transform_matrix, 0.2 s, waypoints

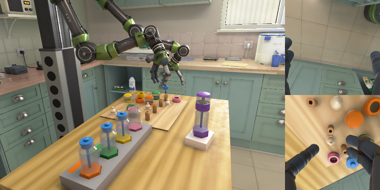R 585 -166 1007, -1 -1 -100, -78 62 0, 45, tips 0 -32 145, 12 31 147, -12 31 146. L 601 221 895, 0 0 -100, -100 0 0, 126, tips 0 75 145, 12 -74 147, -12 -74 147. Base. Camera 748 -1087 1262, -26 91 -33, 96 26 -2
right matrix: -0.624 -0.782 -0.007 0.585 -0.782 0.624 -0.007 -0.166 0.009 0.001 -1.000 1.007; gripper: 0.045; thumb: 0.000 -0.032 0.145; index: 0.012 0.031 0.147; middle: -0.012 0.031 0.146
left matrix: 0.000 -1.000 -0.004 0.601 -1.000 0.000 0.001 0.221 -0.001 0.004 -1.000 0.895; gripper: 0.126; thumb: 0.000 0.075 0.145; index: 0.012 -0.074 0.147; middle: -0.012 -0.074 0.147
base: 0.000 0.000 0.000

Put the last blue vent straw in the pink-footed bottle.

right matrix: -0.531 -0.847 -0.005 0.595 -0.847 0.531 0.001 -0.104 0.002 0.005 -1.000 0.998; index: 0.012 0.030 0.147
